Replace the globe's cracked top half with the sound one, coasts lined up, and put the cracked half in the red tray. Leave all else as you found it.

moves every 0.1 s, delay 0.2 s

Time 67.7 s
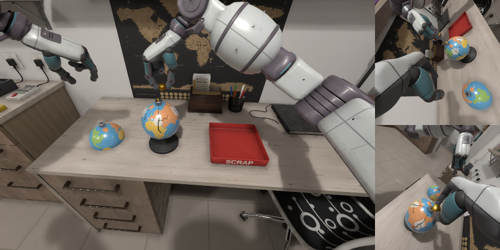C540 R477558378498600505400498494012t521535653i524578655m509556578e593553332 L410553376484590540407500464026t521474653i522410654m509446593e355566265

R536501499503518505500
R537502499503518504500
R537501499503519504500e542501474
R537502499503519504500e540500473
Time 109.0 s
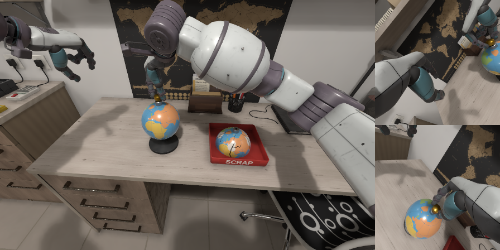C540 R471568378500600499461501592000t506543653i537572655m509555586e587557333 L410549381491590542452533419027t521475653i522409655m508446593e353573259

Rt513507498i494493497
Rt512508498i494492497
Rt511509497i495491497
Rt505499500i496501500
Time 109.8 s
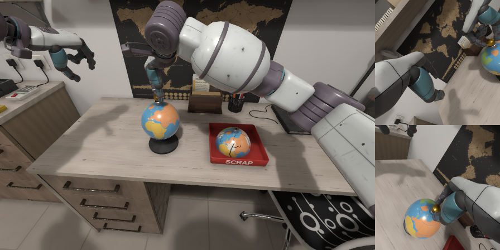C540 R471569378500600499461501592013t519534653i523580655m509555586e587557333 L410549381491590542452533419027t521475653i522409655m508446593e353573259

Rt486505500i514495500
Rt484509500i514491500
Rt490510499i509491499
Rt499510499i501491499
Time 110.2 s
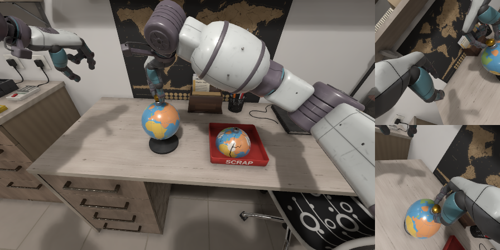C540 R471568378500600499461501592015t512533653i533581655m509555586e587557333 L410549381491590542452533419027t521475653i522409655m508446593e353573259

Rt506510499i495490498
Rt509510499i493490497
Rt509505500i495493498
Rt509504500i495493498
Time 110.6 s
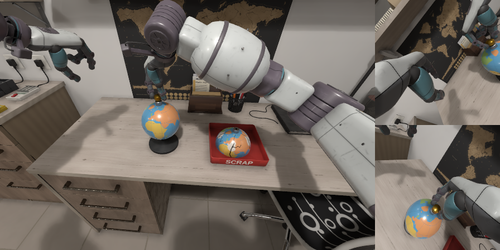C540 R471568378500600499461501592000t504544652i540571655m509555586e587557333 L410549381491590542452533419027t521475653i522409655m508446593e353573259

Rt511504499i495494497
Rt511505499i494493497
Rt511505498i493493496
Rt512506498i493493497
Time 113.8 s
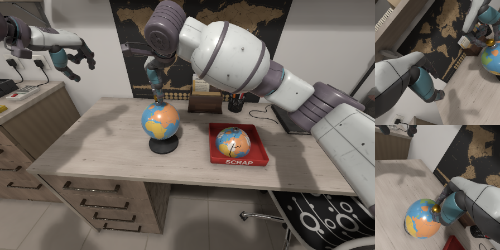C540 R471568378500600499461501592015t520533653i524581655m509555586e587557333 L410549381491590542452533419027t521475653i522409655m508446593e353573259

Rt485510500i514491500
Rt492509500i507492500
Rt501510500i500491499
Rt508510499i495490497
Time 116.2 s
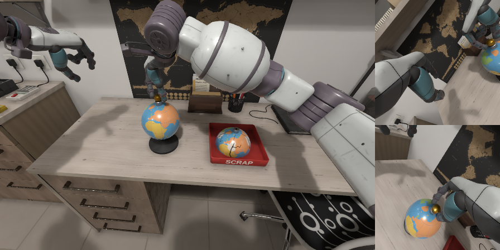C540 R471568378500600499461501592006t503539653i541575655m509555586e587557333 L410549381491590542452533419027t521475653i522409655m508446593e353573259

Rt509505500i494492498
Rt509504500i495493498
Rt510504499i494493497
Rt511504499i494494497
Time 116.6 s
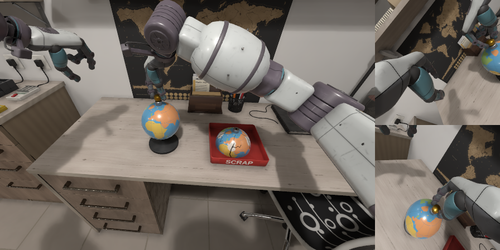C540 R471568378500600499461501592000t505545652i539571655m509555586e587557333 L410549381491590542452533419027t521475653i522409655m508446593e353573259

Rt512505498i493494496
Rt513506498i493493497
Rt512507498i493492497
Rt511508498i494491497
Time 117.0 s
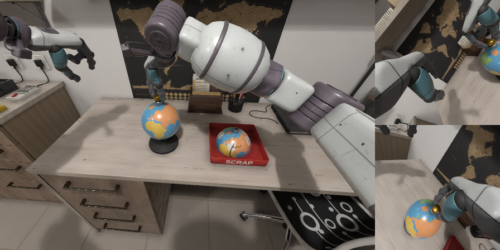C540 R471568378500600499461501592005t510540653i533575655m509555586e587557333 L410549381491590542452533419027t521475653i522409655m508446593e353573259

Rt510510497
Rt504499500i498501500
Rt502496500i499504500
Rt500496500i500504500
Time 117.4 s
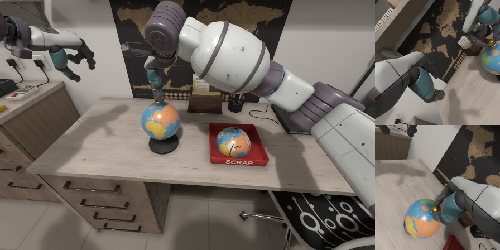C540 R471569378500600499461501592011t519536653i524578655m509555586e587557333 L410549381491590542452533419027t521475653i522409655m508446593e353573259

Rt496497500i505502500
Rt489502500i511498500
Rt484507500i515494500
Rt485510499i513491499
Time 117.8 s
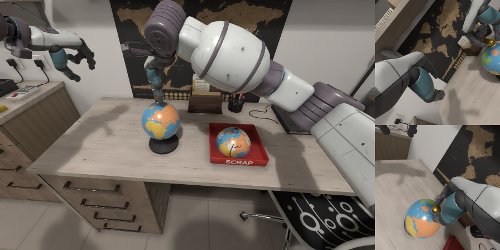C540 R471568378500600499461501592017t519532653i525582655m509555586e587557333 L410549381491590542452533419027t521475653i522409655m508446593e353573259

Rt494509499i506491499
Rt503510499i499491498
Rt508510500i494490498
Rt510506500i494492498
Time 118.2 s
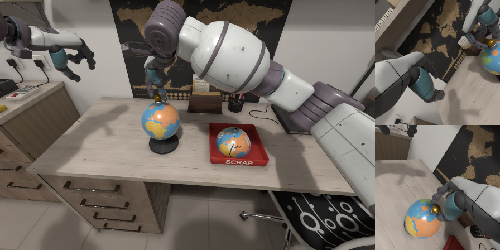C540 R471568378500600499461501592003t502541652i542573655m509555586e587557333 L410549381491590542452533419027t521475653i522409655m508446593e353573259

hold
Rt509504500i495493498
Rt510504499i494494497
Rt511504499i493494497
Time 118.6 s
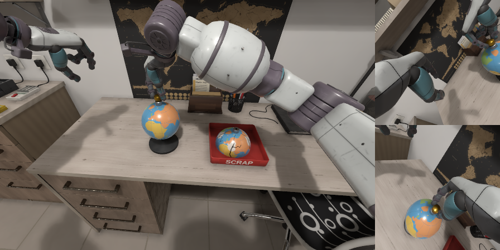C540 R471568378500600499461501592000t506544653i538571655m509555586e587557333 L410549381491590542452533419027t521475653i522409655m508446593e353573259

Rt513505498i493494497
Rt513506498i493493497
Rt512508498i493492497
R500500499t511509497
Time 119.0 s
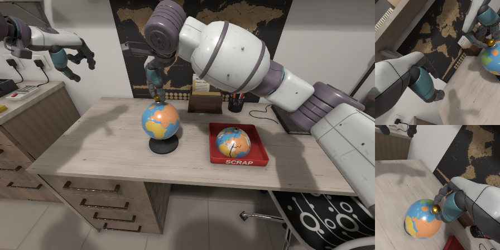C540 R471568378500600499461501592007t511539653i532576655m509555586e587557333 L410549381491590542452533419027t521475653i522409655m508446593e353573259

Rt504499499i496500499
Rt502497499i499503499
Rt501496500i500504500
Rt498497500i503503500
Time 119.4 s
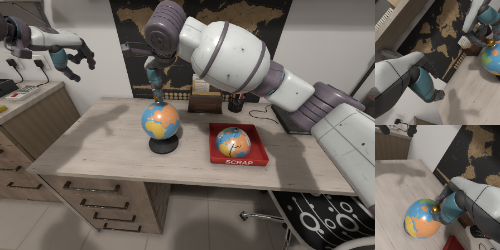C540 R471568378500600499461501592012t520535653i524579655m509555586e587557333 L410549381491590542452533419027t521475653i522409655m508446593e353573259

Rt491500500i508500500
Rt485505500i514495500
Rt484509500i514491500
Rt490510500i509491500
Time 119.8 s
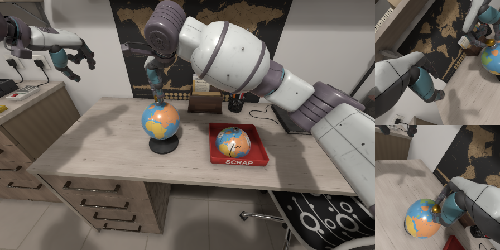C540 R471568378500600499461501592017t517532653i528582655m509555586e587557333 L410549381491590542452533419027t521475653i522409655m508446593e353573259

Rt499510500i501491499
Rt506510499i495490498
Rt509510499i493490497
Rt509505500i495493498
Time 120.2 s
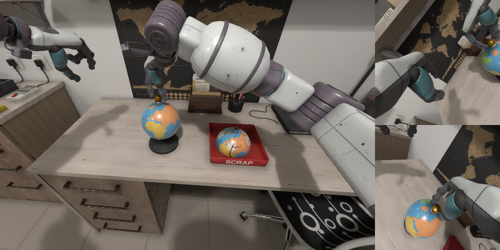C540 R471568378500600499461501592001t502542653i541572655m509555586e587557333 L410549381491590542452533419027t521475653i522409655m508446593e353573259

Rt509504500i495493498
Rt511504499i495494497
Rt511504499i494494497
Rt512505498i493493496
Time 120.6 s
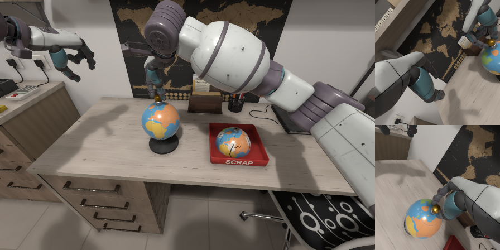C540 R471568378500600499461501592000t506544653i538572655m509555586e587557333 L410549381491590542452533419027t521475653i522409655m508446593e353573259

Rt513506498i493493497
Rt512507498i493492497
Rt511508497i494491497
Rt510509497
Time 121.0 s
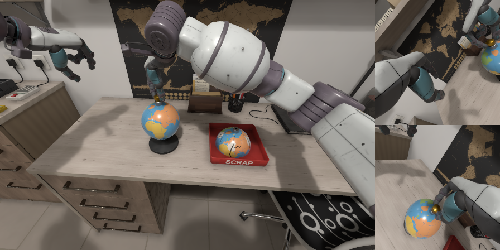C540 R471569378500600499461501592007t512538653i531577655m509555586e587557333 L410549381491590542452533419027t521475653i522409655m508446593e353573259

Rt504498500i498501500
Rt502495500i500504500
Rt500496500i501504500
Rt495498500i506502500
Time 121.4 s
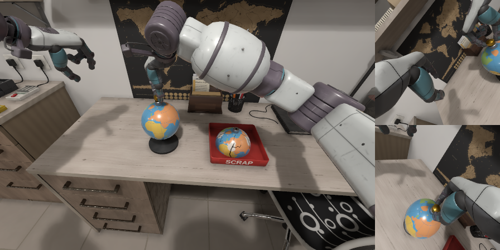C540 R471569378500600499461501592012t520535653i524578655m509555586e587557333 L410549381491590542452533419027t521475653i522409655m508446593e353573259

Rt488503500i512497500
Rt484508500i515493500
Rt486509500i512491500
Rt495509500i504491499
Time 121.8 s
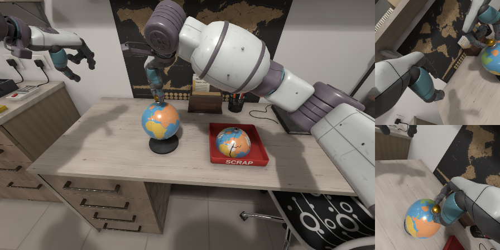C540 R471568378500600499461501592016t514532653i531581655m509555586e587557333 L410549381491590542452533419027t521475653i522409655m508446593e353573259

Rt504510499i497490498
Rt509511499i493489497
Rt509506500i494492498
Rt509504500i495493498
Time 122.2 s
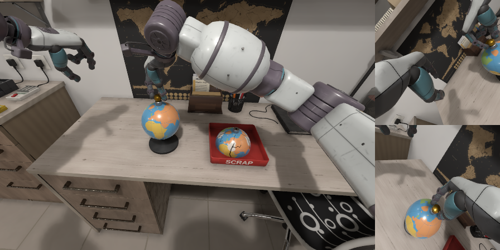C540 R471568378500600499461501592000t504544653i541571655m509555586e587557333 L410549381491590542452533419027t521475653i522409655m508446593e353573259

Rt510504499i495494497
Rt510504499i494494497
Rt511505498i493494496
Rt512506498i493493497
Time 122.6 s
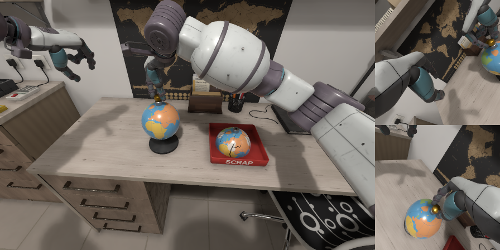C540 R471568378500600499461501592001t507542653i537572656m509555586e587557333 L410549381491590542452533419027t521475653i522409655m508446593e353573259

Rt512507498i493492497
Rt512508497i494491497
hold
Rt504499500i497501500
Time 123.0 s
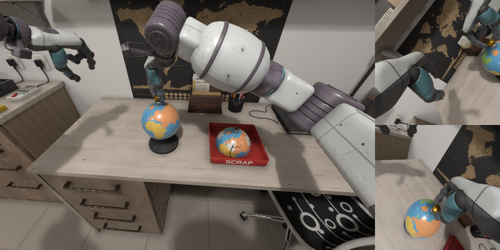C540 R471569378500600499461501592009t514537653i529577655m509555586e587557333 L410549381491590542452533419027t521475653i522409655m508446593e353573259

Rt502497500i499503500
Rt501496500i499505500
Rt497497500i503503500
Rt490500500i509499500
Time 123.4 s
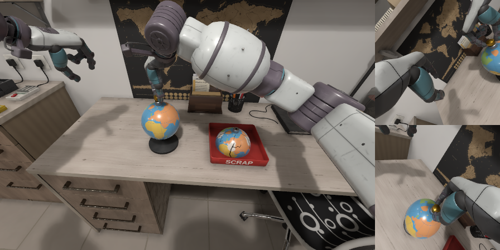C540 R471569378500600499461501592013t520534653i524580655m509555586e587557333 L410549381491590542452533419027t521475653i522409655m508446593e353573259

Rt485506500i515494500
Rt485510499i514491499
Rt492510499i508491499
Rt501509500i500491499
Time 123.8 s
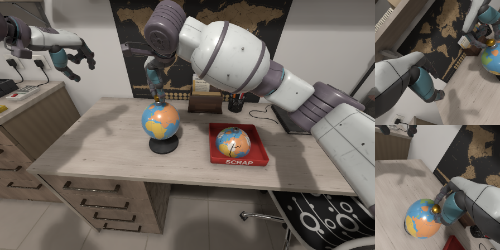C540 R471568378500600499461501592014t510533653i534580655m509555586e587557333 L410549381491590542452533419027t521475653i522409655m508446593e353573259

Rt508510500i495490498
Rt509509499i494490497
Rt509505500i495493498
Rt509504500i494493498
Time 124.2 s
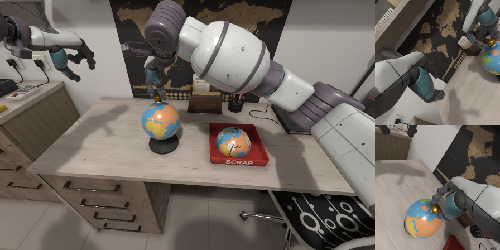C540 R471568378500600499461501592000t505544653i540571655m509555586e587557333 L410549381491590542452533419027t521475653i522409655m508446593e353573259

Rt510504499i493494497
Rt511504499i493493497
Rt512505498i493493496
Rt512507498i493492497
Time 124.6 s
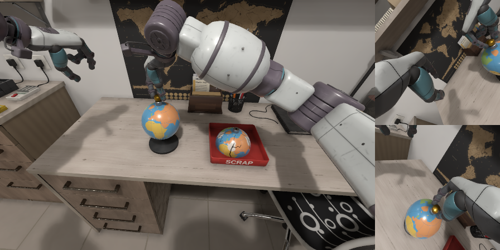C540 R471568378500600499461501592002t507542653i536573656m509555586e587557333 L410549381491590542452533419027t521475653i522409655m508446593e353573259

Rt512508497i494492496
Rt510509497i495491497
Rt508510497
Rt502498500i498502500
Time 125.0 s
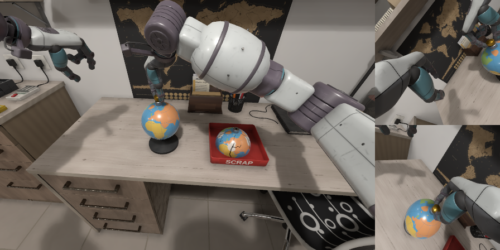C540 R471569378500600499461501592010t516537653i528578655m509555586e587557333 L410549381491590542452533419027t521475653i522409655m508446593e353573259

Rt501495500i500504500
Rt499496500i502504500
Rt493499500i507501500
Rt486504500i513496500
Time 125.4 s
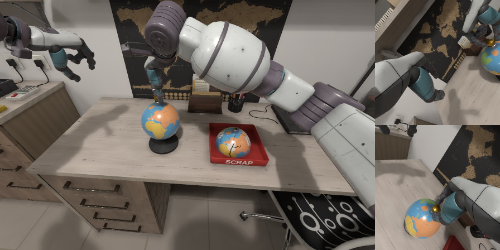C540 R471569378500600499461501592014t520534653i524581655m509555586e587557333 L410549381491590542452533419027t521475653i522409655m508446593e353573259

Rt484508500i515492500
Rt488510500i510491500
Rt497509499i502491499
Rt506510499i496490498
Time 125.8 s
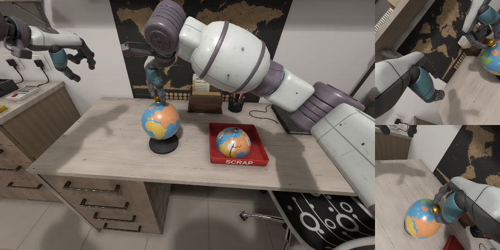C540 R471568378500600499461501592011t507535653i538578655m509555586e587557333 L410549381491590542452533419027t521475653i522409655m508446593e353573259

Rt510510499i494489497
Rt509505500i494492498
Rt509504500
Rt510504500i494493497
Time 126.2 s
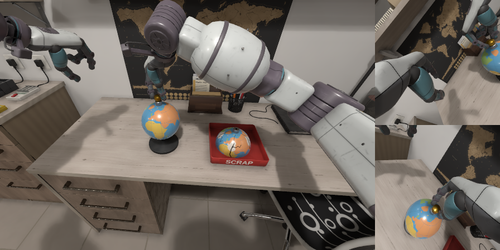C540 R471568378500600499461501592000t505545652i540571655m509555586e587557333 L410549381491590542452533419027t521475653i522409655m508446593e353573259

Rt511504499i494493497
Rt512505498i493493496
Rt512506497i493493496
Rt512507497i493492496
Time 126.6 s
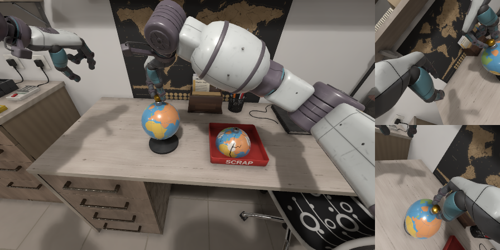C540 R471568378500600499461501592003t508541653i536574656m509555586e587557333 L410549381491590542452533419027t521475653i522409655m508446593e353573259

Rt511508498i494491497
Rt510510497i496490497
Rt505509498i499491498
Rt502503499i500497499
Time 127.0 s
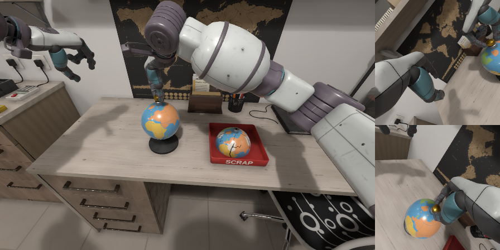C540 R471569378500600499461501592010t517536653i526578655m509555586e587557333 L410549381491590542452533419027t521475653i522409655m508446593e353573259

Rt501496500i500503500
Rt501495500i500504500
hold
hold
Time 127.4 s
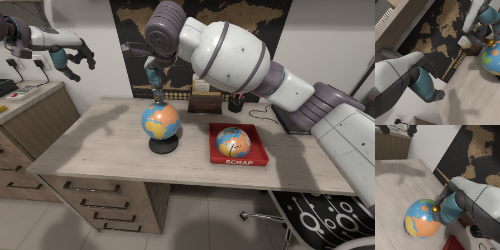C540 R471569378500600499461501592013t520534653i524580655m509555586e587557333 L410549381491590542452533419027t521475653i522409655m508446593e353573259

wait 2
Rm500500501
Rt501501501i499502500m500500503
hold
Ri500497499m500499505
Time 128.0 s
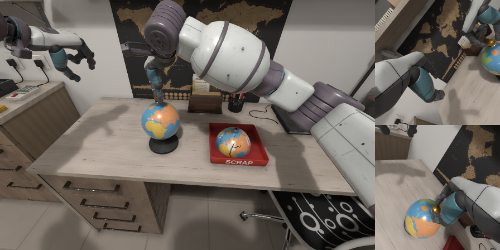C540 R471568378500600499461501592018t521531653i524583655m509555587e587557333 L410549381491590542452533419027t521475653i522409655m508446593e353573259

Rt500504500i500493500
Rt500506500i500494500
Rt500506500i501495500
Rt500502499i501497499
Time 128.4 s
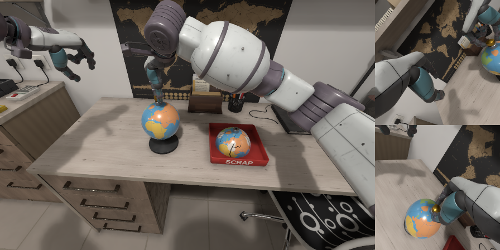C540 R471568378500600499461501592013t522534654i523580655m509554592e587557333 L410549381491590542452533419027t521475653i522409655m508446593e353573259

Rt500505498i501493498m500500499
Rt500508497i501490497m500499496
Rt500510498i501489497
Rt501509498m500500496
Rm500500496
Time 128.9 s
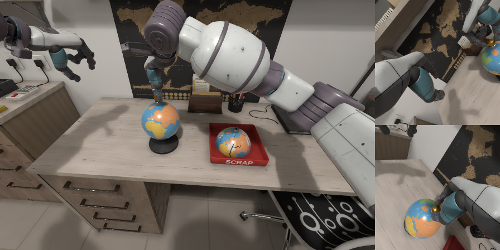C540 R471569378500600499461501592011t521535653i523578655m509554590e587557333 L410549381491590542452533419027t521475653i522409655m508446593e353573259

Rt501509498m500500496
Rm500500496
hold
Rm500500496
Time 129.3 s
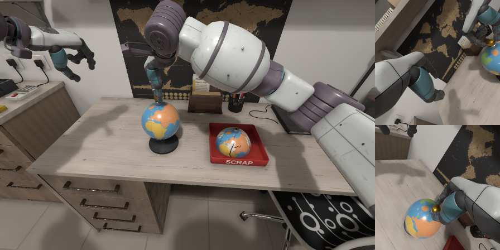C540 R471568378500600499461501592011t522535653i523578655m509554585e587557333 L410549381491590542452533419027t521475653i522409655m508446593e353573259

hold
hold
Rm500501498
hold
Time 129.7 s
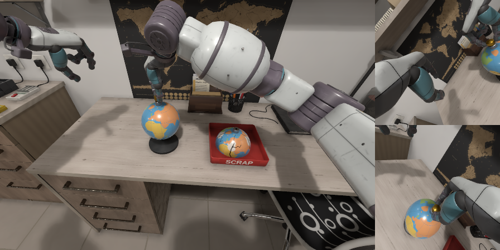C540 R471568378500600499461501592011t522535653i523578655m509554580e587557333 L410549381491590542452533419027t521475653i522409655m508446593e353573259

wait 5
Rt501505499i501496499m500500502
Rt500496500i500504500m500500503
Rt498495500i502504500m500500503
Rt492498500i508502500m500500503
Rt485503500i514497500m500500503
Rt483509500i515492500
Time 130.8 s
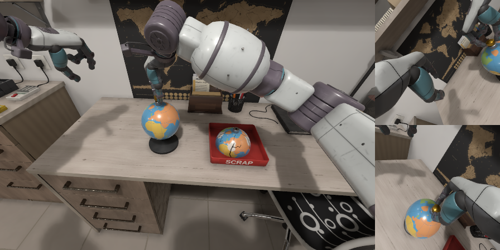C540 R471568378500600499461501592016t521532653i524581655m509555582e587557333 L410549381491590542452533419027t521475653i522409655m508446593e353573259

Rt489510500i510491500m500500502
Rt498510500i502491499
Rt506510499i496490498
Rt509510499i493489497m500500501
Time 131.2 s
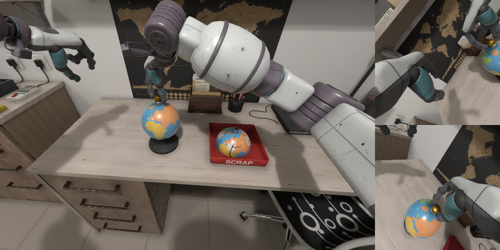C540 R471568378500600499461501592006t503539653i541575655m509555585e587557333 L410549381491590542452533419027t521475653i522409655m508446593e353573259

Rt509505500i494492498
Rt509504500i495493498m500500501
Rt510504499i495494497m500500501
Rt511504499i494494497
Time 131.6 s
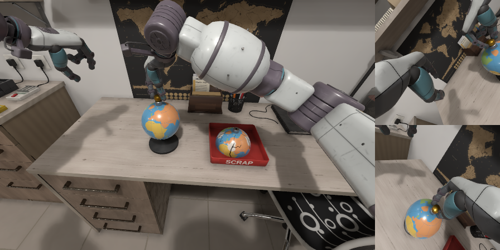C540 R471568378500600499461501592000t505544653i539571655m509555586e587557333 L410549381491590542452533419027t521475653i522409655m508446593e353573259

Rt512505498i493494496
Rt513506498i493493497
Rt512507498i493492497
Rt511509497i494491497
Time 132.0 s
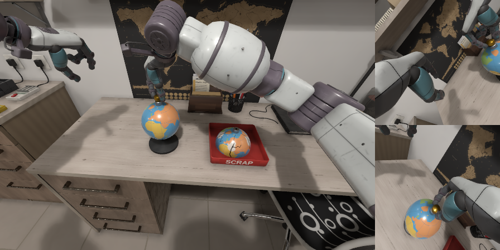C540 R471568378500600499461501592006t511539653i534575655m509555587e587557333 L410549381491590542452533419027t521475653i522409655m508446593e353573259

Rt509510497m500500501
Rt503499500i497501500
Rt501496500i499504500
Rt500496500i500505500
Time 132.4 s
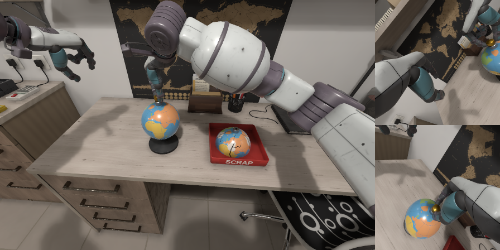C540 R471569378500600499461501592011t520536653i525578655m509555587e587557333 L410549381491590542452533419027t521475653i522409655m508446593e353573259

Rt495498500i505502500
Rt488502500i512498500
Rt484507500i516493500
Rt486509500i513491500
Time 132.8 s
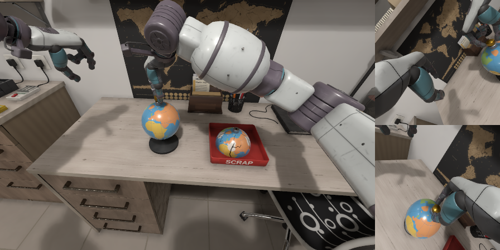C540 R471568378500600499461501592017t519532653i525583655m509555588e587557333 L410549381491590542452533419027t521475653i522409655m508446593e353573259

Rt494509499i505491499
Rt503510499i497490498
Rt509511499i494489497
Rt510506500i494492498
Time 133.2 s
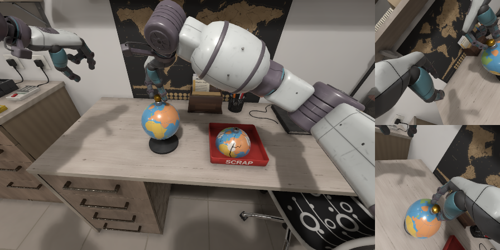C540 R471568378500600499461501592004t502540653i542573655m509555588e587557333 L410549381491590542452533419027t521475653i522409655m508446593e353573259

Ri495493498
Rt510504500i495494498
Rt510504499i494494497
Rt512505499i493494497
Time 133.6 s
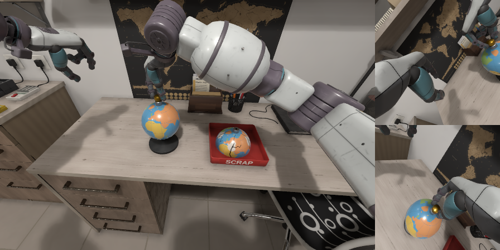C540 R471568378500600499461501592000t506543653i538572655m509555588e587557333 L410549381491590542452533419027t521475653i522409655m508446593e353573259

Rt512505498i492493496
Rt513507498i493492497
Rt512508497i494491497
Rt510510497i496490497
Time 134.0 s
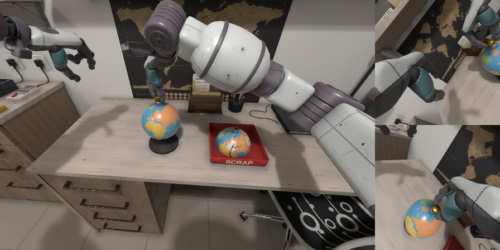C540 R471568378500600499461501592007t512538654i532576655m509555588e587557333 L410549381491590542452533419027t521475653i522409655m508446593e353573259

Rt504499500i496501500
Rt502497500i499503500
Rt501495500i500505500
Rt498497499i503503499
